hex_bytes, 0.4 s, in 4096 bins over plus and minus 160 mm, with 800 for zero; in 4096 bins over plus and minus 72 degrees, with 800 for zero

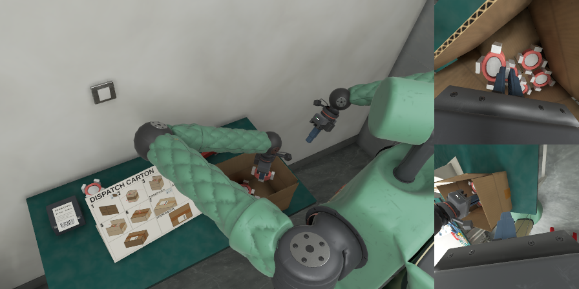R 442 1106 1004, -42 87 -27, 73 50 46, 0. L 252 1228 901, 0 100 0, -28 0 -96, 8. Base. Camera 1375, 4 75 65, 100 -5 0

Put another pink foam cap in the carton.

800800800800800800FFF801808B25800800800EEC800800800
